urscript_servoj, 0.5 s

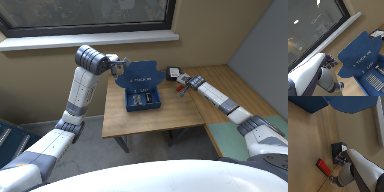R joints 32 48 -40 86 26 -41 -7, 662 -380 917, 36 -43 -83, 84 53 9, 46, tips 15 17 125, 21 78 126, 4 77 125, -13 78 122, -27 78 109. L joints 44 13 -30 119 14 -103 30, 567 80 1154, 24 -4 -97, -96 15 -24, 60, tips 14 -9 124, 21 -84 126, 4 -84 125, -13 -85 122, -28 -86 109. Torso joints 797. Base. Head -7 52. Camera 124 -9 1502, 61 -7 -79, -12 -99 0
servoj([0.5568, 0.8330, -0.6998, 1.4951, 0.4591, -0.7218, -0.1175]) # right
rq_move(134) # right
set_thumb([0.015, 0.017, 0.125]) # right
set_index([0.021, 0.078, 0.126]) # right
set_middle([0.004, 0.077, 0.125]) # right
set_ring([-0.013, 0.078, 0.122]) # right
set_little([-0.027, 0.078, 0.109]) # right
servoj([0.7695, 0.2182, -0.5245, 2.0786, 0.2375, -1.7997, 0.5234]) # left
rq_move(97) # left
set_thumb([0.014, -0.009, 0.124]) # left
set_index([0.021, -0.084, 0.126]) # left
set_middle([0.004, -0.084, 0.125]) # left
set_ring([-0.013, -0.085, 0.122]) # left
set_little([-0.028, -0.086, 0.109]) # left
set_torso([0.797])
set_base([0.000, 0.000, 0.0000])
set_head([-0.1170, 0.9088])

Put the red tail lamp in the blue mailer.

servoj([0.4996, 0.7770, -0.7052, 1.4339, 0.3423, -0.6292, -0.0965]) # right
rq_move(245) # right
set_thumb([0.015, 0.035, 0.125]) # right
set_index([0.021, 0.059, 0.126]) # right
set_middle([0.004, 0.061, 0.125]) # right
set_ring([-0.013, 0.061, 0.122]) # right
set_little([-0.027, 0.064, 0.109]) # right
servoj([0.7692, 0.2183, -0.5245, 2.0780, 0.2375, -1.7985, 0.5226]) # left
set_thumb([0.015, -0.009, 0.124]) # left
set_index([0.021, -0.085, 0.126]) # left
set_ring([-0.013, -0.085, 0.121]) # left
set_base([0.000, 0.000, 0.0006])
